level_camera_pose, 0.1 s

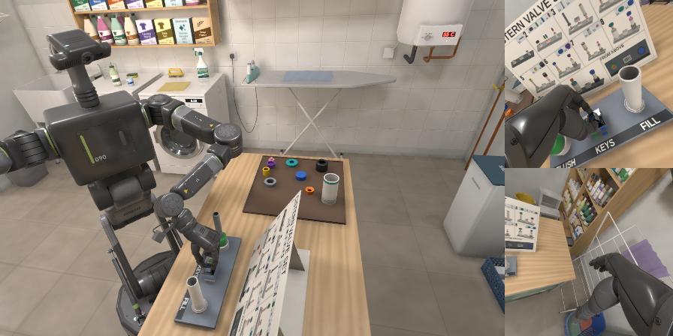R -464 335 314, 0 100 0, 59 0 -81, 96, tips 15 -12 123, 21 106 124, 4 106 125, -13 107 122, -28 104 102. L -178 727 539, -3 99 -13, -98 0 22, 7, tips 16 -31 124, 16 -61 126, 6 -45 62, -10 -43 55, -22 -42 50. Base. Camera 1654, -3 57 82, 100 6 0
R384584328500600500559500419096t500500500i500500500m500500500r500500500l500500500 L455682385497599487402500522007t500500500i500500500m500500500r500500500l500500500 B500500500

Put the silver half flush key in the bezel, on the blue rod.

R384584329500600500559500419096 L456683385497599487403500523000t501490498i502510497
